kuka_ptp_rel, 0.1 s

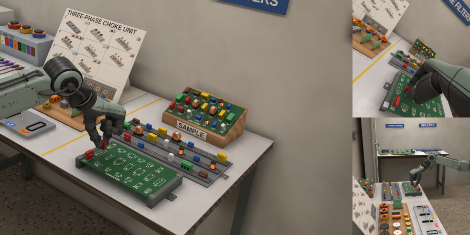R joints -10 -12 116 9 -65 -14, 485 121 82, 6 2 -100, 92 39 6, 0, tips 20 45 148, 22 68 150, 8 54 77, -13 50 69. Torso joints 747. Base. Camera 213 -753 628, 44 78 -45, 89 -43 12

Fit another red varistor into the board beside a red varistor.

PTP_REL {A1 1.52, A2 -1.01, A3 0.13, A4 0.90, A5 0.61, A6 -1.61}
